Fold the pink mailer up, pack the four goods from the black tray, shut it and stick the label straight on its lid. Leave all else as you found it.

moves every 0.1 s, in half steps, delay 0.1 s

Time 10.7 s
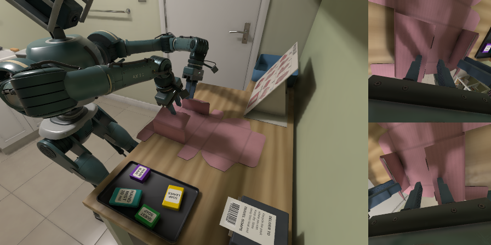C537 R488602403519593533452538421034e432542326 L501603423480592468452462421035e476565506

R470450463472500516540 L517452544527500482540
R437466482480500512540 L486466566520500488538
R401484505487500507500e469462490 L449484585513500493500
R382500513493500504500e464466485 L434500601507500496500
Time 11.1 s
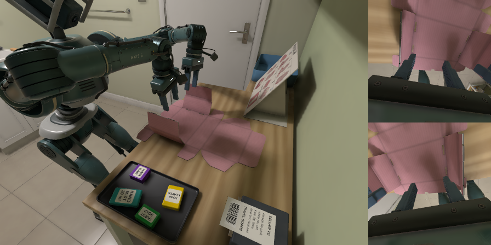C537 R484593397510598517449520416058e430534329 L503595429490598483449480416060e475557507

R383514507493500504500e466474480 L438516602507500496500
R395542496493500505500e478492482 L455542592507500496500
R416568490493500505500e493506487 L468570578507500496500
R455594488493500505500e516524499 L488596545507500496500
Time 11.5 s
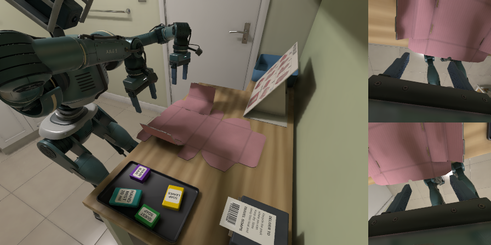C537 R460594399508599511449513415084e424529326 L491596450494599489449487415085e466559527

R488604490495500505500e533536510 L505604515507500496500
R503572495497500505500 L508572500
hold
R500500500
